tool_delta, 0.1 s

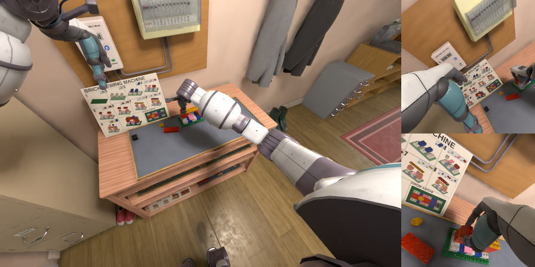R -108 606 675, -2 100 5, -23 -5 97, 11, tips 19 37 152, 27 81 154, 9 56 79. L -324 247 457, 0 100 0, 33 0 -94, 119, tips 22 14 152, 30 -130 154, 6 -130 154. Camera 1497, 0 78 62, 100 0 0

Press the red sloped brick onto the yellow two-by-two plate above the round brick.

R501501502500500500489t507532488i502468488m500500500 L500499501
